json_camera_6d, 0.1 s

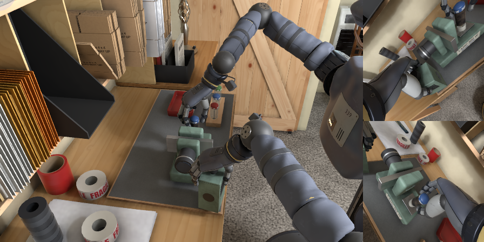R 47 1 1008, 5 80 60, -96 21 -21, 37, tips 14 21 124, 24 73 126, 5 73 126, -10 42 58, -22 41 52. L 89 161 823, 5 80 60, 93 18 -32, 53, tips 15 -14 124, 20 -82 125, 4 -82 125, -13 -82 122, -28 -82 109. Base. Camera 751, -4 -80 -60
{"right": {"position": [0.047, 0.001, 1.008], "rotation": [0.291, 0.563, -0.774, -0.956, 0.210, -0.207], "gripper": 0.037, "thumb": [0.014, 0.021, 0.124], "index": [0.024, 0.073, 0.126], "middle": [0.005, 0.073, 0.126], "ring": [-0.010, 0.042, 0.058], "little": [-0.022, 0.041, 0.052]}, "left": {"position": [0.089, 0.161, 0.823], "rotation": [0.367, -0.569, 0.736, 0.929, 0.183, -0.322], "gripper": 0.053, "thumb": [0.015, -0.014, 0.124], "index": [0.020, -0.082, 0.125], "middle": [0.004, -0.082, 0.125], "ring": [-0.013, -0.082, 0.122], "little": [-0.028, -0.082, 0.109]}, "base": [0.000, 0.000, 0.000]}

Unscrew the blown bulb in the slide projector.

{"right": {"position": [0.047, 0.002, 1.007], "rotation": [-0.132, 0.599, -0.790, -0.990, -0.042, 0.133], "gripper": 0.037, "thumb": [0.015, 0.020, 0.124], "index": [0.024, 0.073, 0.126], "middle": [0.006, 0.072, 0.126], "ring": [-0.010, 0.039, 0.063], "little": [-0.021, 0.039, 0.057]}, "left": {"position": [0.089, 0.161, 0.823], "rotation": [0.367, -0.569, 0.736, 0.929, 0.183, -0.322], "gripper": 0.038, "thumb": [0.019, -0.069, 0.100], "index": [0.021, -0.049, 0.117], "middle": [0.004, -0.063, 0.121], "ring": [-0.012, -0.075, 0.121], "little": [-0.027, -0.080, 0.109]}, "base": [0.000, 0.000, 0.000]}
